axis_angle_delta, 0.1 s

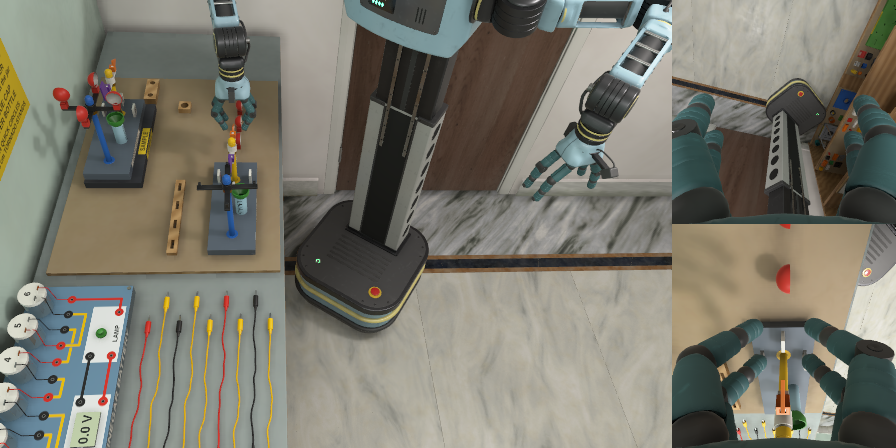R 340 -299 144, 8 5 -100, -57 82 0, 34, tips 18 -25 131, 19 25 131, -19 25 131, -19 -24 131. L 251 469 324, 0 0 -100, 77 -64 0, 112, tips 19 66 131, 19 -66 131, -19 -66 131, -19 66 131. Base. Camera 1180 407 1139, -56 -26 -79, -51 85 8

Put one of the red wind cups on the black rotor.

right position: -1.4 -0.9 -3.9; rotation: -0.61 0.80 0.01 1.1; gripper: 3.3; thumb: 0.0 0.0 0.0; index: 0.0 0.0 0.0; middle: 0.0 0.1 0.0; ring: 0.0 0.0 0.0
left position: 0.0 0.0 0.0; rotation: 0.44 0.89 0.11 0.1
base: 0.0 0.0 0.0
